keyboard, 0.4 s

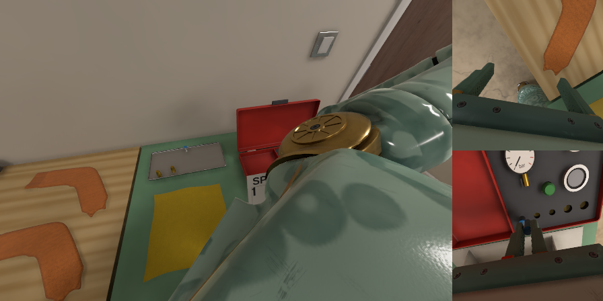R 303 472 359, 0 100 -1, 98 0 22, 12. L -464 410 -88, -22 97 14, 54 0 84, 110. Base. Head -57 48. Camera 1359, 0 74 67, 100 0 0

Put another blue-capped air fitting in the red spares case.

R> d16 f27 s3 x12
